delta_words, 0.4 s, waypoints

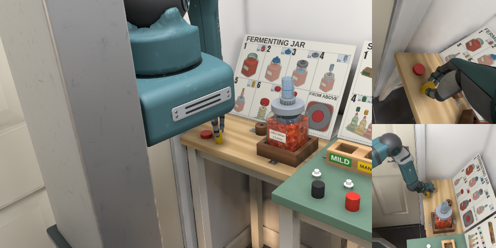R 44 589 1179, 1 100 3, 22 -3 97, 16, tips 15 30 124, 24 61 126, 6 61 125. Base. Camera 635, -4 43 90, 99 10 0

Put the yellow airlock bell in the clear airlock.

R right 1 up 17 close 15t501510497i499495499m500495498
